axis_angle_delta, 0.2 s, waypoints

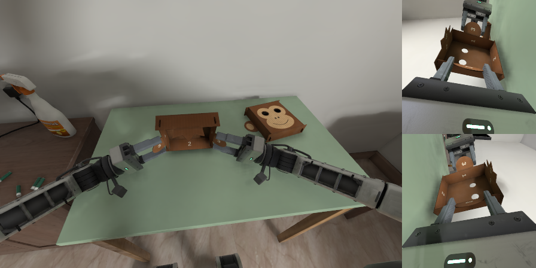R 431 -103 105, 37 92 12, -27 -2 96, 66. L 436 76 105, 32 -94 10, 27 -1 -96, 66. Base. Head -7 47. Camera 119 -10 488, 67 -8 -73, -12 -99 0

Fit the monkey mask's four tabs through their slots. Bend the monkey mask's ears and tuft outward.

right position: 0.0 -0.4 0.0; rotation: 0.58 0.14 -0.80 0.5; gripper: 5.8
left position: 0.1 0.4 -0.1; rotation: -0.19 -0.31 0.93 0.8; gripper: 5.8
base: 0.0 0.0 0.0
